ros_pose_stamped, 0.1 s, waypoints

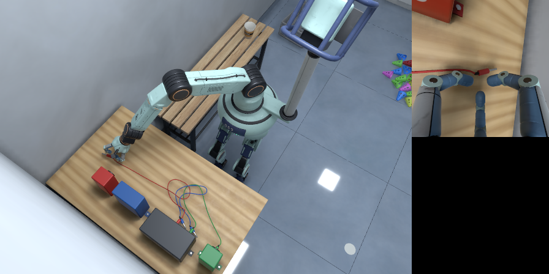R 556 -434 44, 38 -41 -83, -38 -89 27, 28, tips 0 -22 133, 19 11 132, -19 11 133. Base. Camera 861 332 1551, -39 -25 -89, -57 82 2
pose: {position: {x: 0.5555, y: -0.4341, z: 0.0439}, orientation: {x: 0.943, y: -0.156, z: 0.231, w: 0.180}}
gripper: {position: 0.0277}
thumb: {thumb_x: 0.0000, thumb_y: -0.0221, thumb_z: 0.1326}
index: {index_x: 0.0189, index_y: 0.0105, index_z: 0.1324}
middle: {middle_x: -0.0189, middle_y: 0.0110, middle_z: 0.1327}
base: {forward: 0.0000, left: 0.0000, turn_left: 0.000}

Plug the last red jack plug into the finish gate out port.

pose: {position: {x: 0.5592, y: -0.4385, z: 0.0409}, orientation: {x: 0.936, y: -0.197, z: 0.223, w: 0.190}}
gripper: {position: 0.0280}
thumb: {thumb_x: 0.0000, thumb_y: -0.0223, thumb_z: 0.1328}
index: {index_x: 0.0191, index_y: 0.0106, index_z: 0.1325}
middle: {middle_x: -0.0191, middle_y: 0.0108, middle_z: 0.1328}
base: {forward: 0.0001, left: 0.0002, turn_left: -0.001}
